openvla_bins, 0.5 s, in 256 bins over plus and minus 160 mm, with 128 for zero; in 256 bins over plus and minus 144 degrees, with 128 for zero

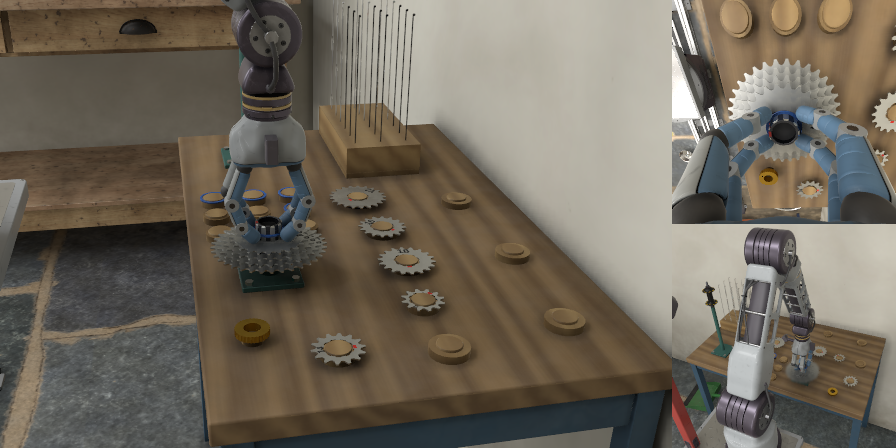R -87 2 1045, -2 90 43, 98 -6 18, 26, tips 19 -21 146, 18 22 146, -18 20 146, -18 -20 146. Base. Camera 519, 1 -91 -42

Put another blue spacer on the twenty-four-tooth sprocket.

128 128 128 128 128 128 60 128 123 129 128 132 129 128 132 129 128 124 129 128 128 128
